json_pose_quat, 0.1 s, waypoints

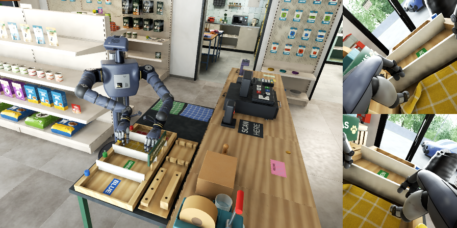R 660 -63 77, 45 4 -89, 73 -58 35, 19, tips 15 23 125, 15 70 126, 6 44 74, -10 40 66, -21 39 59. L 763 63 78, 27 -20 -94, -73 59 -34, 33, tips 15 -23 124, 24 -70 125, 6 -71 126, -10 -40 66, -22 -39 59. Base. Camera 1810 -199 929, -82 31 -49, 33 94 5
{"right": {"position": [0.660, -0.063, 0.077], "rotation": [0.089, 0.864, 0.447, 0.214], "gripper": 0.019, "thumb": [0.015, 0.023, 0.125], "index": [0.015, 0.070, 0.126], "middle": [0.006, 0.044, 0.074], "ring": [-0.010, 0.040, 0.066], "little": [-0.021, 0.039, 0.059]}, "left": {"position": [0.763, 0.063, 0.078], "rotation": [0.080, -0.427, 0.887, -0.154], "gripper": 0.033, "thumb": [0.015, -0.023, 0.124], "index": [0.024, -0.070, 0.125], "middle": [0.006, -0.071, 0.126], "ring": [-0.010, -0.040, 0.066], "little": [-0.022, -0.039, 0.059]}, "base": [0.000, 0.000, 0.000]}

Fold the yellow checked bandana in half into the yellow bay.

{"right": {"rotation": [0.087, 0.863, 0.451, 0.211], "thumb": [0.016, 0.023, 0.124], "little": [-0.020, 0.040, 0.059]}, "left": {"position": [0.762, 0.063, 0.076], "rotation": [0.077, -0.429, 0.887, -0.152], "gripper": 0.037, "thumb": [0.015, -0.021, 0.124], "index": [0.024, -0.073, 0.125], "middle": [0.006, -0.074, 0.125], "little": [-0.021, -0.039, 0.059]}, "base": [0.000, 0.000, -0.001]}
